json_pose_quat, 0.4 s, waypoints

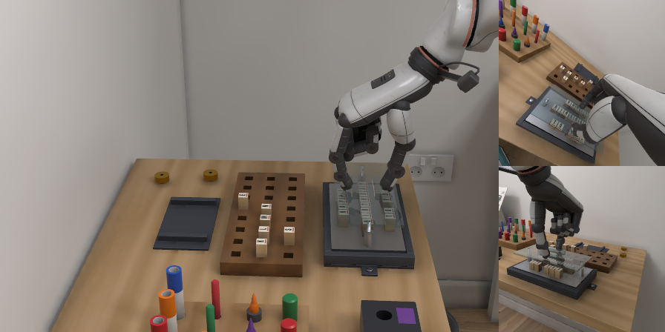R 308 -380 90, 0 -1 -100, 93 -36 1, 24, tips 21 37 176, 22 100 178, 9 64 90, -14 60 80, -31 59 73. Base. Camera 781 586 642, -25 -86 -44, -96 28 -2
{"arm": {"position": [0.308, -0.380, 0.090], "rotation": [0.005, 0.824, 0.567, -0.001], "gripper": 0.024, "thumb": [0.021, 0.037, 0.176], "index": [0.022, 0.100, 0.178], "middle": [0.009, 0.064, 0.090], "ring": [-0.014, 0.060, 0.080], "little": [-0.031, 0.059, 0.073]}, "base": [0.000, 0.000, 0.000]}

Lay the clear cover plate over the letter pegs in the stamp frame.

{"arm": {"position": [0.307, -0.380, 0.089], "gripper": 0.009, "thumb": [0.023, 0.056, 0.171], "index": [0.024, 0.081, 0.173], "little": [-0.030, 0.059, 0.073]}}
